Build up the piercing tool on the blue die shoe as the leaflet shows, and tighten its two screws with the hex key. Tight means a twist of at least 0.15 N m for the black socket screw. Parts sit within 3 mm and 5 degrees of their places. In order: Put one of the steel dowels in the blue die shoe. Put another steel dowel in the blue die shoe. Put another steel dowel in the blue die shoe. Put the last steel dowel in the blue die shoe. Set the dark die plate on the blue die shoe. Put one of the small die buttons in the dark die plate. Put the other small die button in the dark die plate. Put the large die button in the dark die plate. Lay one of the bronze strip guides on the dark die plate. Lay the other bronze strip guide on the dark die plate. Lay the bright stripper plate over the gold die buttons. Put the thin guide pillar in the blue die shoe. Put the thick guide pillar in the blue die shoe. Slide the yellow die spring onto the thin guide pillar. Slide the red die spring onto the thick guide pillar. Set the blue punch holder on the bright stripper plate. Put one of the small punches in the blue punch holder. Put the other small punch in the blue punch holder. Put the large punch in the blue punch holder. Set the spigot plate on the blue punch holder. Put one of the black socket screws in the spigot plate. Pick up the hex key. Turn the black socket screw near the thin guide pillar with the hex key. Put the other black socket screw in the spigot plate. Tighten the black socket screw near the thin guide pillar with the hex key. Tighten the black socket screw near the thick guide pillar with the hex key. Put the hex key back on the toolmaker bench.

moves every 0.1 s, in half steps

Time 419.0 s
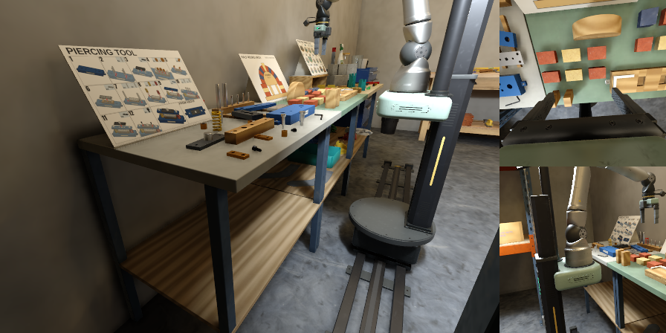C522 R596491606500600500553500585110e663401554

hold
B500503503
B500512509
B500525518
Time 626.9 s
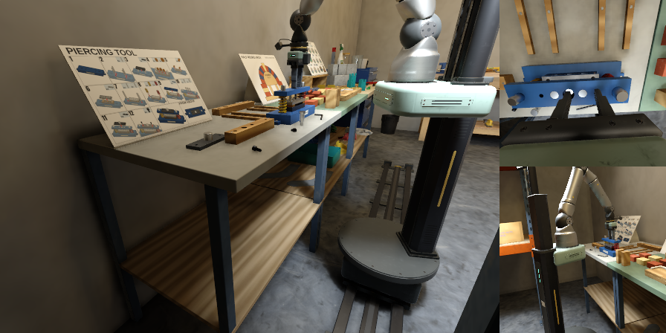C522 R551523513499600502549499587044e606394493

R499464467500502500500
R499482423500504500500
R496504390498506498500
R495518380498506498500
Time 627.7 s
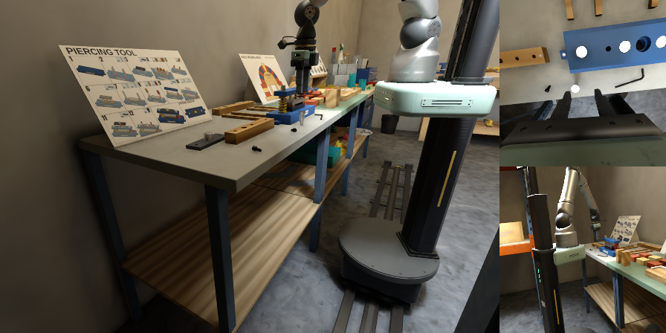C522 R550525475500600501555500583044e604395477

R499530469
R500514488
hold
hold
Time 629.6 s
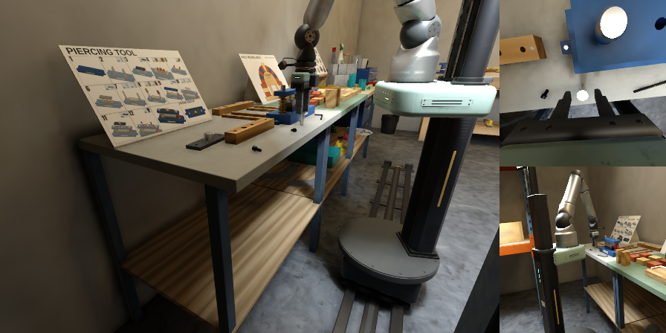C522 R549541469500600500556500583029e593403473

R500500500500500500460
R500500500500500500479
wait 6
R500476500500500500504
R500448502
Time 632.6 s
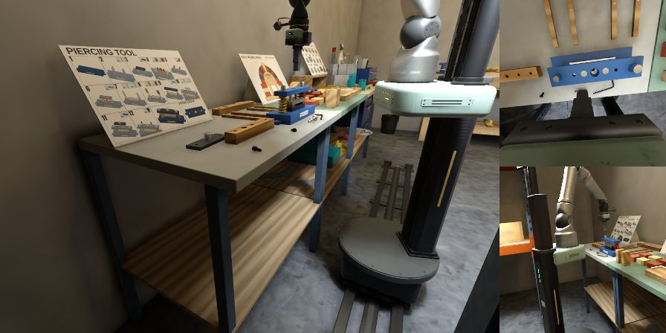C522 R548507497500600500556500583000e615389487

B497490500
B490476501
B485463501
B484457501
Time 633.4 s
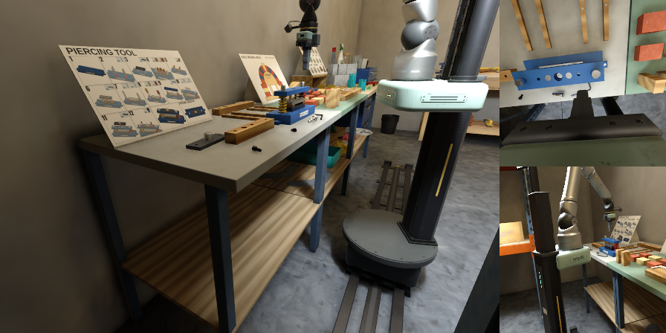C522 R560507517500600500555500583000e628389507

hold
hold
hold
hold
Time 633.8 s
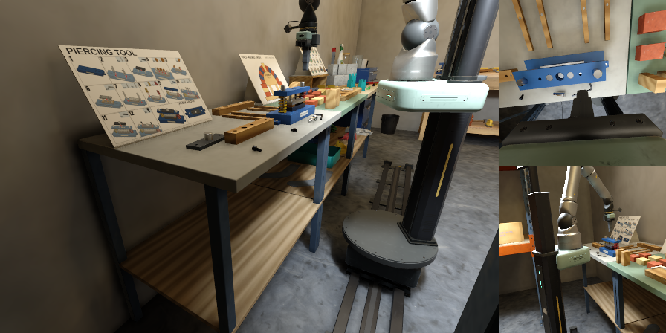C522 R560507516500600500555500583000e628389507

R501500492495514503540
R503502482491528507540
R504506474487542508528
R505508468482550509500
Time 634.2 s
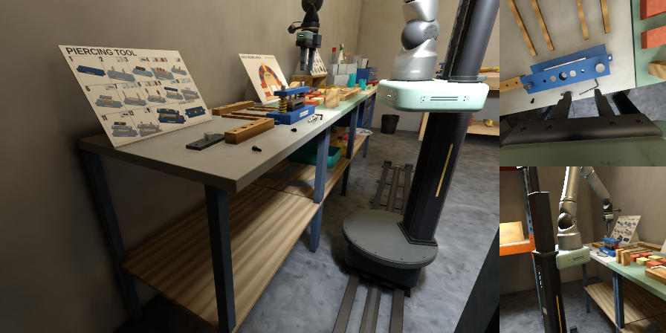C522 R560508513495600494571507570044e629389507

R506514466478554509500
R506518466476554508500
R503522468474554508500
R505526468473552506500
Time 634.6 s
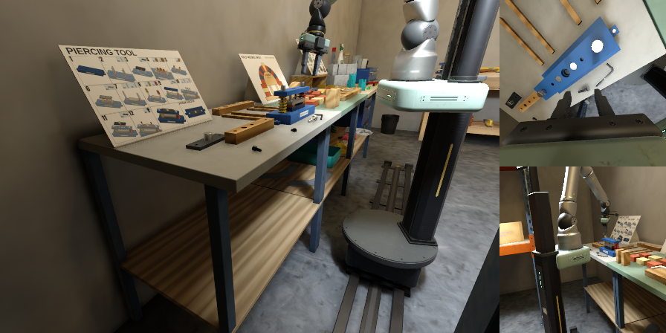C522 R561512505484597481592522533044e631388508

R506530466471550503500
R504534466469550503500
R505540468467548501500
R505544468464546498500
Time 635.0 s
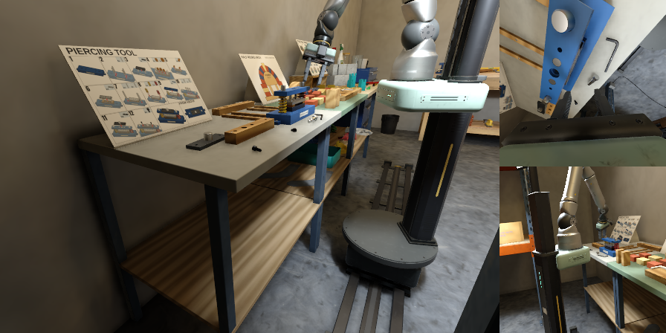C522 R563519499474591469596526496044e626390511

R504546466462546498500
R504550466460546497500
R505554468460544495500e420546519
R503556470460540495500
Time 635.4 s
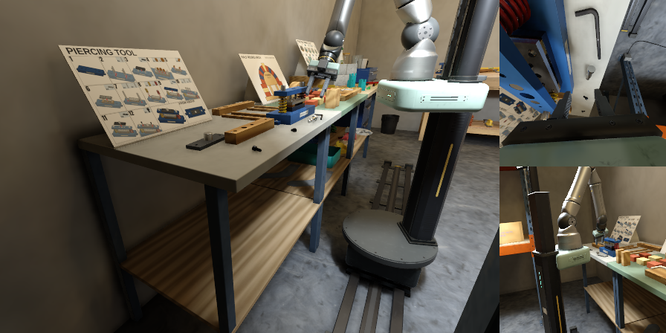C522 R564531490462580453587514452044e612397518

R502548476466532496500
R500536486474524496500
R501520492486514498500
R501506496
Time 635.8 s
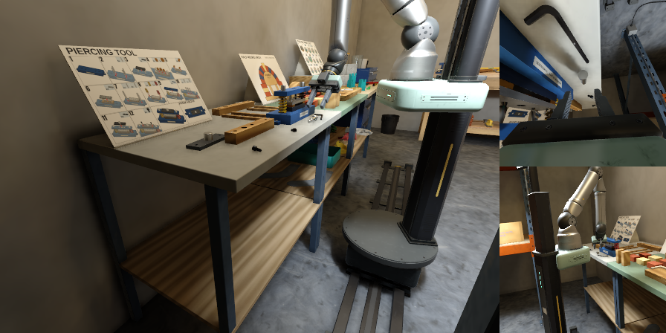C522 R564539487454571447576500435044e599407521

hold
hold
hold
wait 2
R501516496
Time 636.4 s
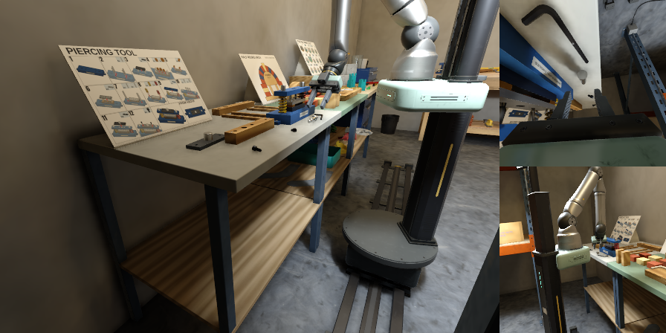C522 R564539486454571447576500435044e599407521

R501532494498500500500
R499542496
R498542500
R500534500
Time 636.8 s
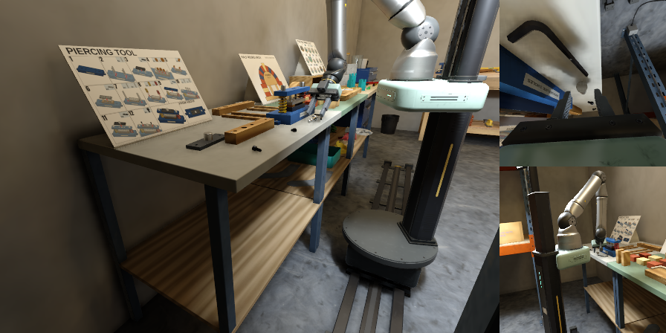C522 R564546486454571446576500435044e590416521

R502522500
R502510500
hold
hold
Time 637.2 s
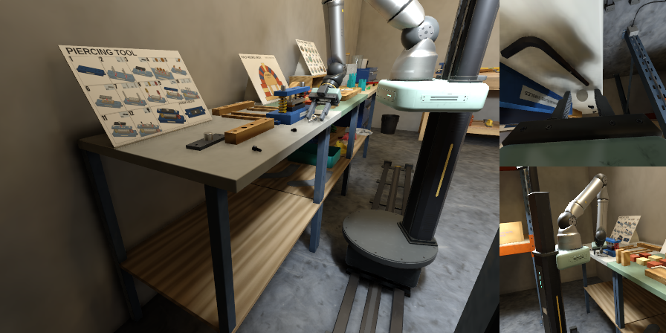C522 R565551486454571446576500435044e588419521

R498500500500500500460
R498500500500500500460
R500500500500500500462
hold
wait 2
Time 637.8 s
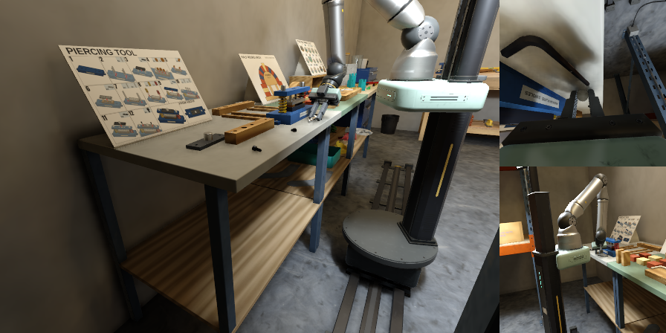C522 R564551486454571446576500435021e588419521

R497476504508496503504
R495448507519490505500
R490426513535480508500
R485414520549472510500
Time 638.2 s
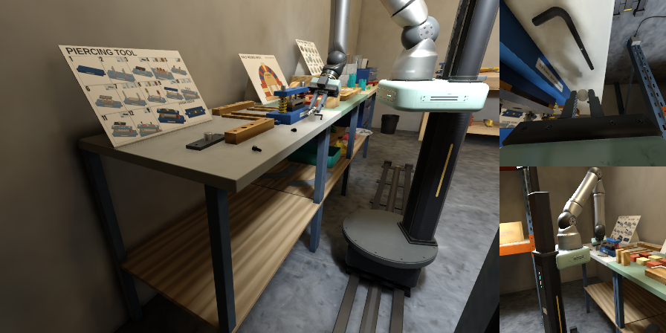C522 R563541487456576453581512443021e600406515

R482410523555468509500
R482414523554468507500
R485438520540476503500e582460505
R490462514526484502500
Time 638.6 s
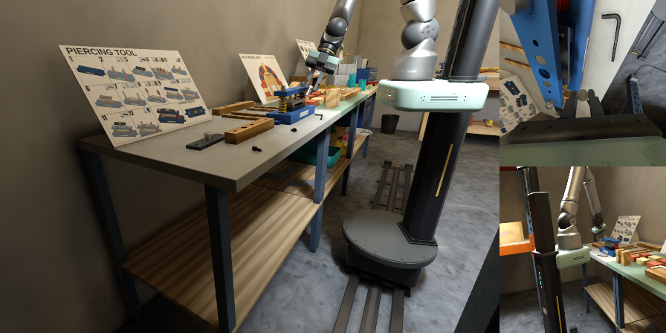C522 R560523492460588475590533471021e624391511

R490474511520486501500
R493474507518488501500
R492476509518488501500
R493476507518486501500
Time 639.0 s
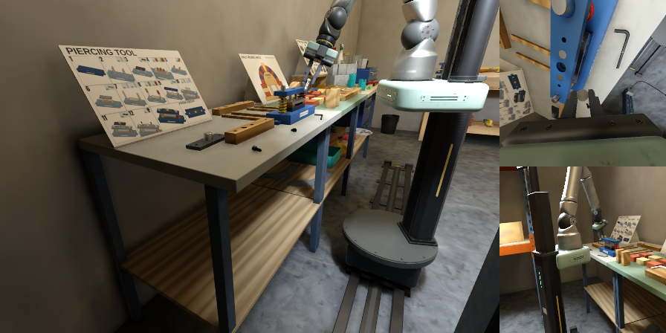C522 R558518494461590484592537485021e630388508

R492476509522486502500
R492476513524484500500
R490476513526482500500e520498467
R488476514528480501500e517498472
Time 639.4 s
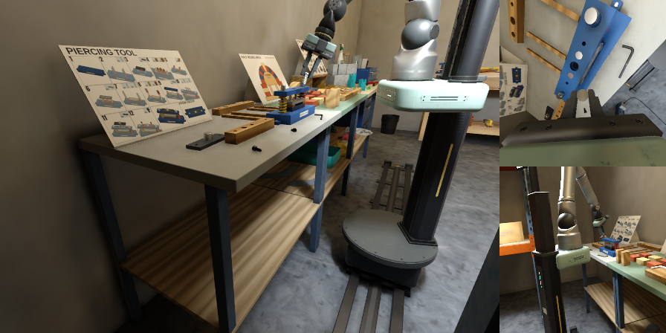C522 R556512496461592495592539503021e635387499

R489478518535476498500e512502462
R485480520541472497500
R482484523545468497500
R480490525551464496500
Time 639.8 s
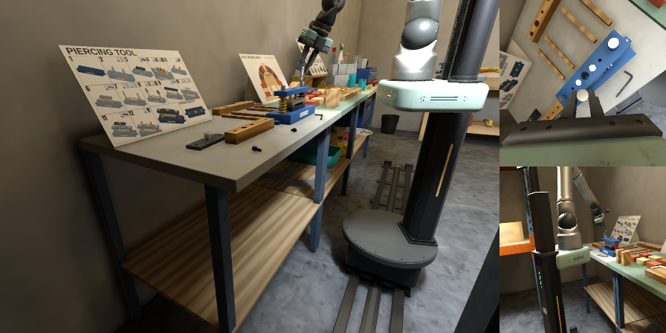C522 R552507501462591514589532534021e637388490

R478498525554464495500
R476504524556464493500
R482512523550470492500
R488522514539480496500
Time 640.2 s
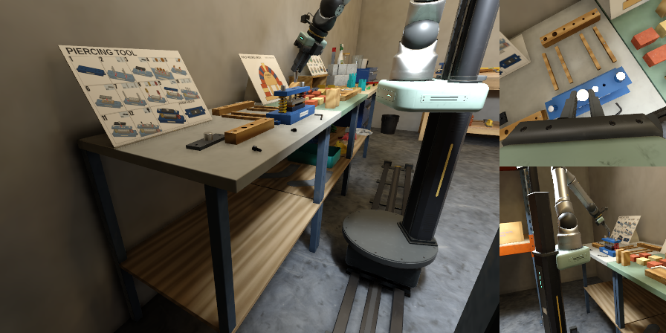C522 R548508506460584537578511562021e634395470

R492522509524488500500
R497512504
R500504502502500500500
hold
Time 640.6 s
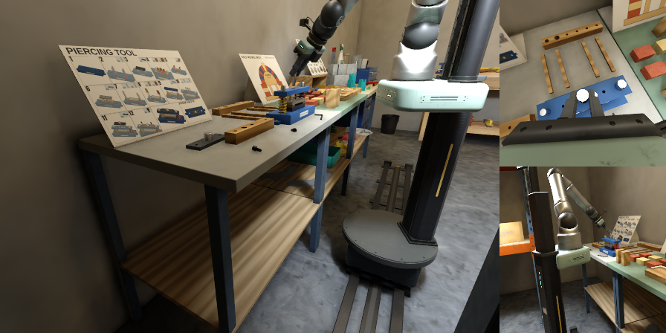C522 R547511508457578546573500568021e632401460

hold
hold
hold
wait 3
R502512500500498502500
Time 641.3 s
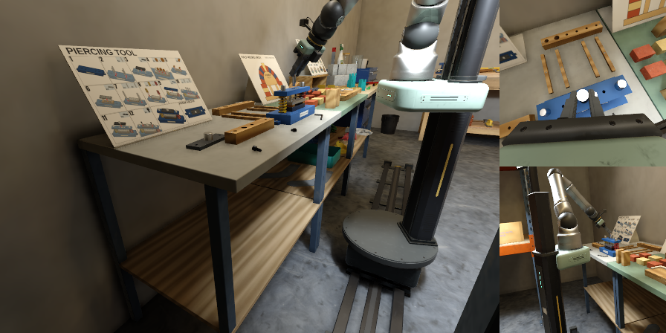C522 R547511507457578546573500568021e632401460

R502526498
R500532498
R500532500
R500530500
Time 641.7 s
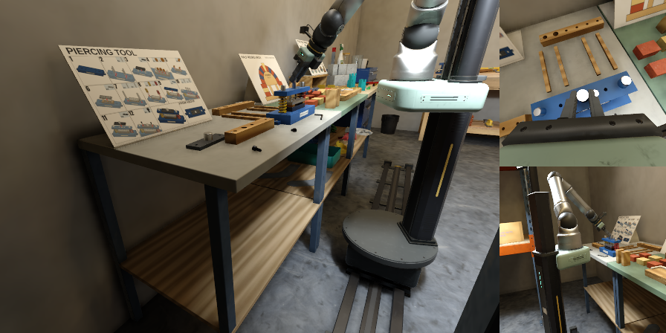C522 R547518507456578546573501569021e629406455

R500526500
R502518500
R502512498
hold
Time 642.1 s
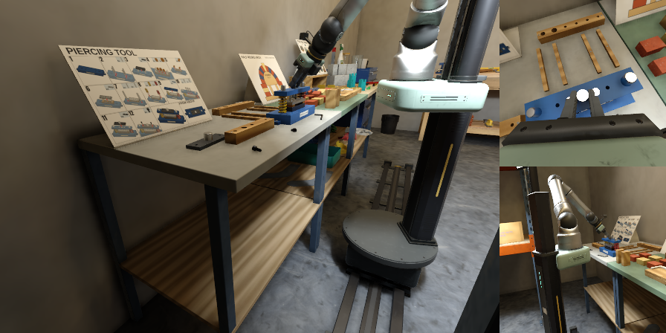C522 R547522508456577546573501569021e626410451

hold
hold
R500500498498500500513
hold
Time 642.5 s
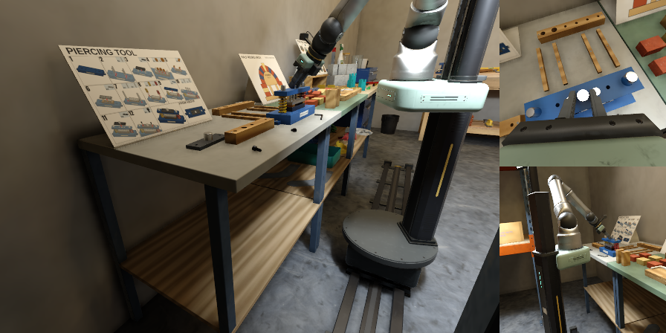C522 R547522507456577546573501569026e626410452

R502502500500500500500
hold
hold
hold
hold
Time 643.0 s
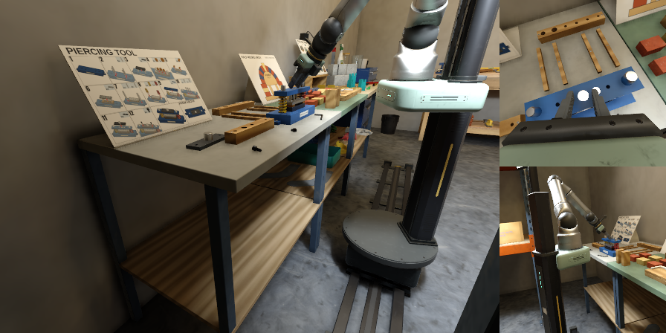C522 R547522507456577546573501569034e627410451

hold
hold
hold
R500502500500500500513
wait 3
